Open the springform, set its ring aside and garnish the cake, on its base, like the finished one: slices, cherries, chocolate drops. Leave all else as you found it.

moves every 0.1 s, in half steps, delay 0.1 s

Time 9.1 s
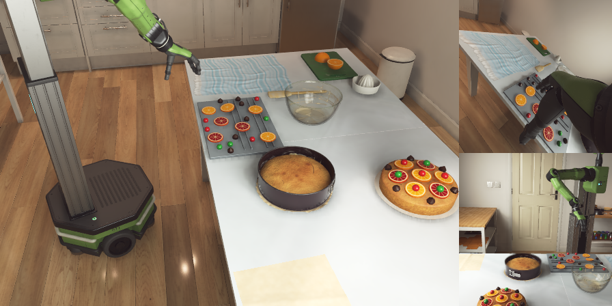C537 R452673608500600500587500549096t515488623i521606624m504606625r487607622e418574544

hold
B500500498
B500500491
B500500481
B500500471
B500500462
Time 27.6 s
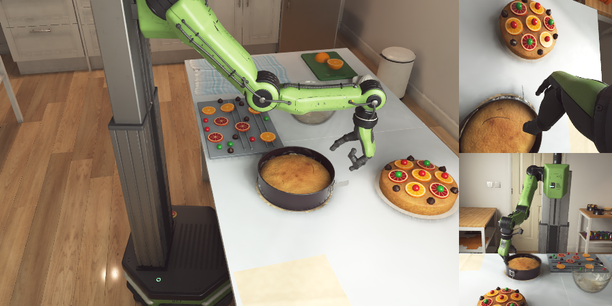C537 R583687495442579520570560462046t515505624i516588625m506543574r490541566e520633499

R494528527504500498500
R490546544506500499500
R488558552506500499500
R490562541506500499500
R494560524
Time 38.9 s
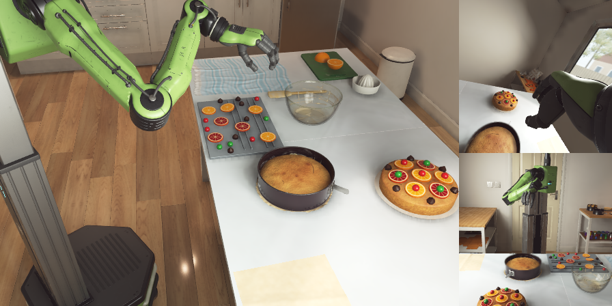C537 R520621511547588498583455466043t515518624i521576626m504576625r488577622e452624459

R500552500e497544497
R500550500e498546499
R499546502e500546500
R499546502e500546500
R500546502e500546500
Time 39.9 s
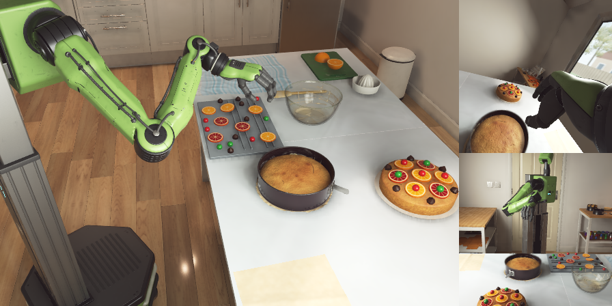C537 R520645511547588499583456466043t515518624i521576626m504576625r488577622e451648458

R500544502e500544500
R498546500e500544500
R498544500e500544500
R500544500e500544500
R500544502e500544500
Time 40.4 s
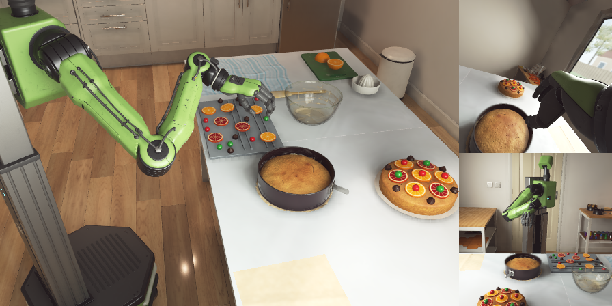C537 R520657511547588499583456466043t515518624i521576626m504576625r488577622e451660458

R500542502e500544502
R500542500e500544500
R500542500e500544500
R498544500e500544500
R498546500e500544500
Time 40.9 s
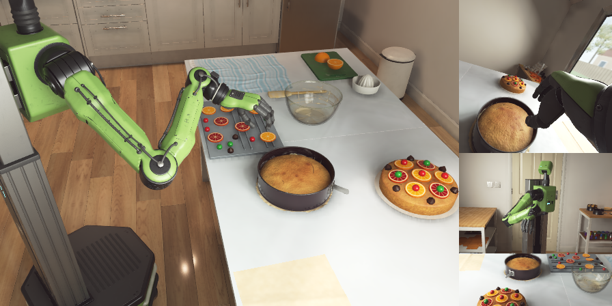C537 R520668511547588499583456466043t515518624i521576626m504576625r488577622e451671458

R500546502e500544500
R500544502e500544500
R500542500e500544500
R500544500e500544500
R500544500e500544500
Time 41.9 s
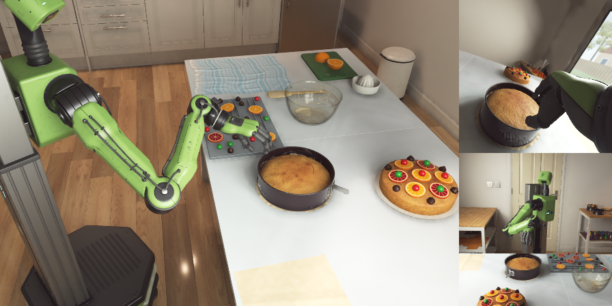C537 R520689511547588498583455466043t515518624i521576626m504576625r488577622e452693459

hold
hold
E504498
E524491
E556479
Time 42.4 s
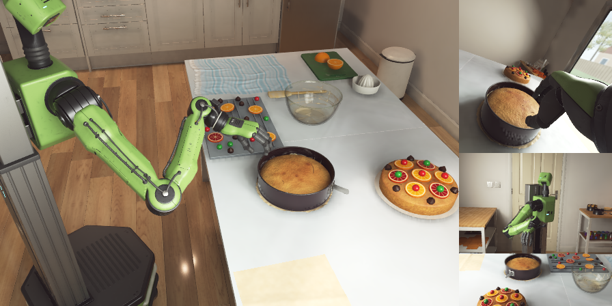C537 R520690511547588498583455466043t515518624i521576626m504576625r488577622e452693459

E588467
E608460
E607460
E585469
hold
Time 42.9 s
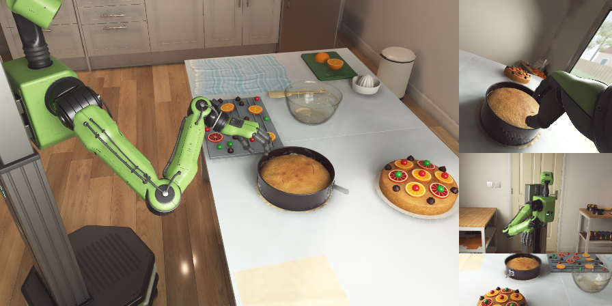C537 R520690511547588498583455466043t515518624i521576626m504576625r488577622e452693459

hold
hold
hold
hold
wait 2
R501512503498494499500t500505500i500494500m500495500r500495500
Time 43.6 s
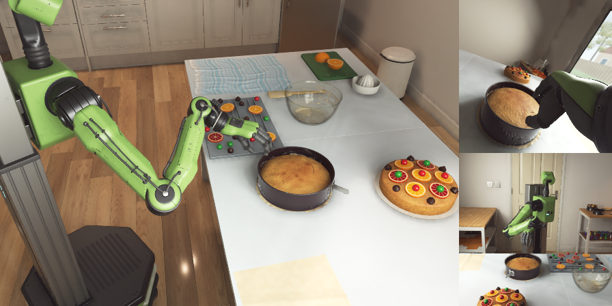C537 R520690511547588498583455466043t515518624i521576626m504576625r488577622e452693459

R501528504494488500500
R502548507491482501500i500494500m500495500r500495500
R503560510489476500500t500504500i500494500m500495500r500495500
R501562509489476500500t500504500i500494500m500495500r500495500
R500554506491478501500t500504500i500494500m500495500r500495500
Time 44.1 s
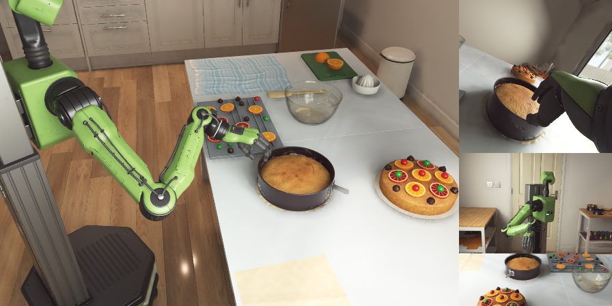C537 R521700513547588499587454481030t515523624i521567626m504569625r488570622e446693452

R499538504494482500500t500504500i500494500m500495500r500495500
R499524502494488500500t500504500i500494500m500495500r500495500
R499518502496490501500t500504500i500494500m500495500r500495500
R499516502496492501500t499505500i500494500m500495500r500495500
R500514500496492501500t499505500i500494500m500495500r500495500
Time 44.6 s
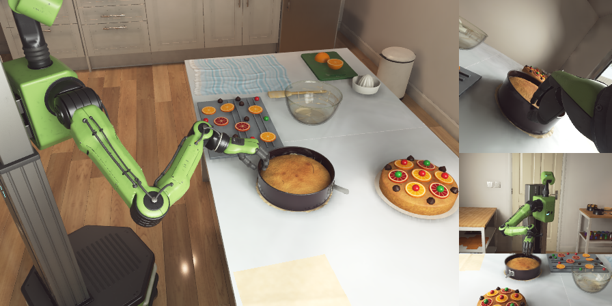C537 R521708513547588500588453495016t516529624i521558626m504561625r488562622e444691448

R500512500t500505500i500493500m500495500r500495500
R500508500498496499500t500505500m500495500r500495500
Rt500505500i500497499m500495500r500495500
R500500500500500500500t500500499m500495500r500495500
Rt501507498i499491497m500499499r500492500
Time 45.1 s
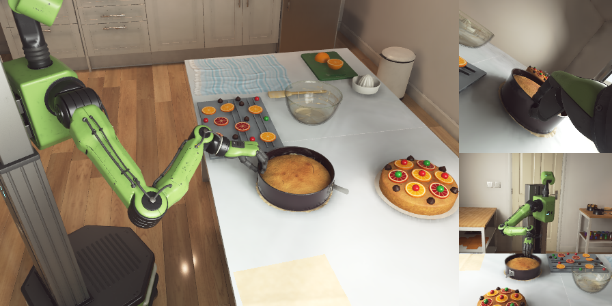C537 R521710513547588500588453500004t515535625i521554627m504554625r488554622e443690447

Rt502519493i499486495m500497497
Rt503529488i498480492m500495496
Rt504531486i498479491m500494497r501494497
R500500500t503530486i497478490r501493496
Rm501497499
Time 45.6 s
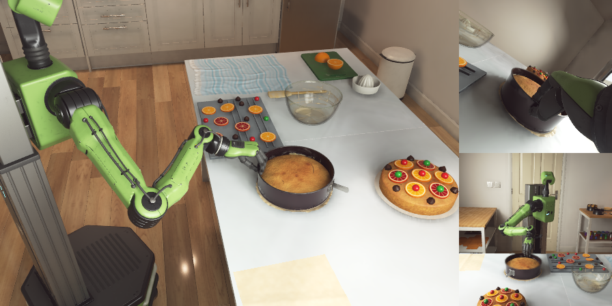C537 R521710513547588500588453499000t515536624i522552626m504550623r487549623e443691447

Ri497480491
hold
hold
R506490494498498495500
R506480489496494492500
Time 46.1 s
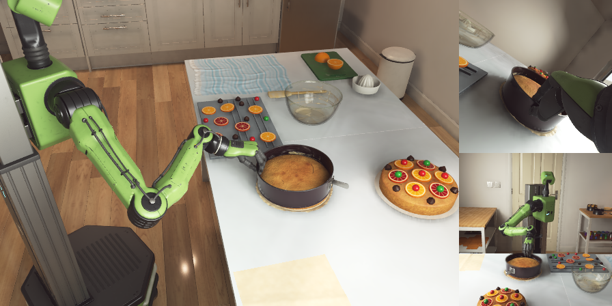C537 R520710514546589500589454499000t515536624i522551626m505550623r486549622e443691447

R504472489497494490500
R499466491500494489500
R498458495500496489500
R498454499500500489500
R498450506499504491500
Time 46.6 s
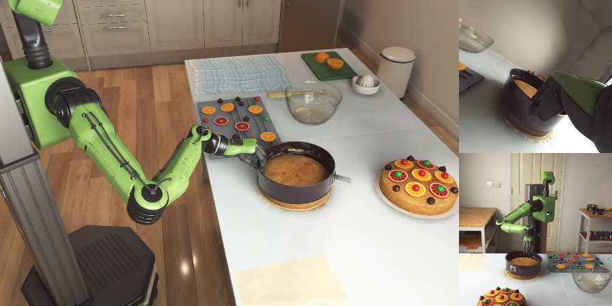C537 R520704512552585501585448504000t515535624i522551626m505550623r486549622e446678441

R499448508500508494500
R502446511499512496500i497481491r502493496
R507442509501516498500
R511438493500520500500
R512442472497526501500i497484493
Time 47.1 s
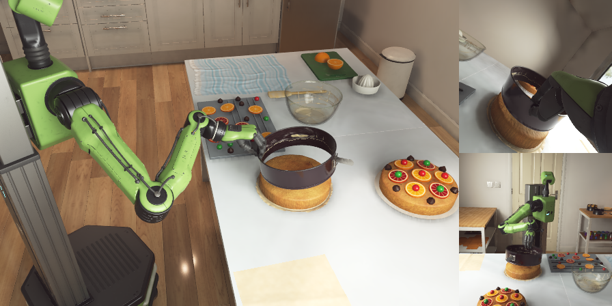C537 R521692515554584496584446495000t515536624i522550625m505550623r487549622e450689453

R516462444498530499500
R519484424499534497500
R523496415499536497500t503531485i497482491
R524500415499536497500
R526502416499538497500
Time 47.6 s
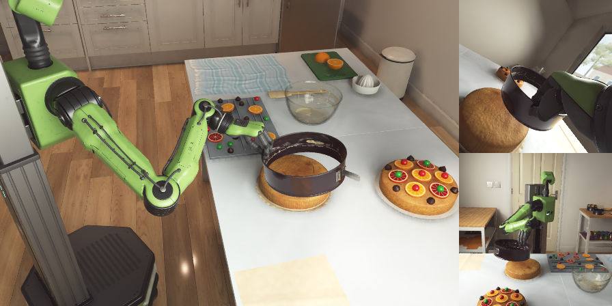C537 R526686499549585481580447472000t515536624i521550626m505550623r487549622e453682450

R529500415499538497500
R531498414499536497500t503530487i499481492m500496498r502493496
R532498412498536499500
R532500405498536499500
R534504402496534499500
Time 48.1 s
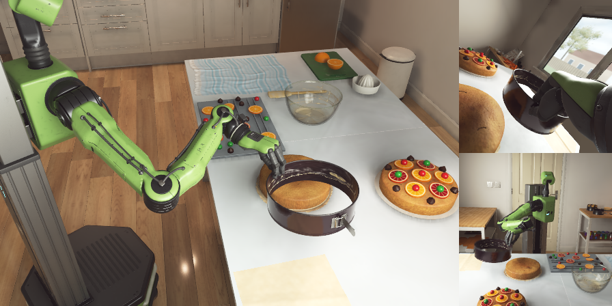C537 R534687476540585466567448447000t515536624i521552626m505549623r487548621e454676448

R530518407497530497500
R524538417499524497500
R511558440
R500572464
R492570482498494499500
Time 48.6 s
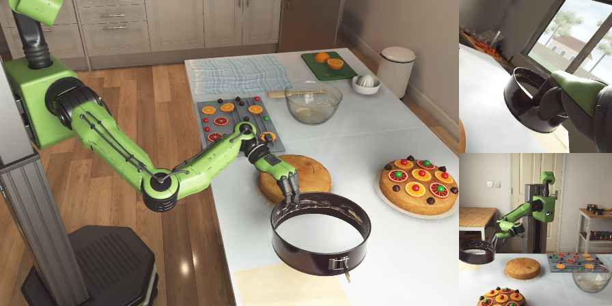C537 R541697456533585459554447435000t515536624i521551626m505549623r487548621e452675445

R491558490498492499500
R492538497500494500500
R494522498502498501500
R498512499502502501500
R500506500502502501500
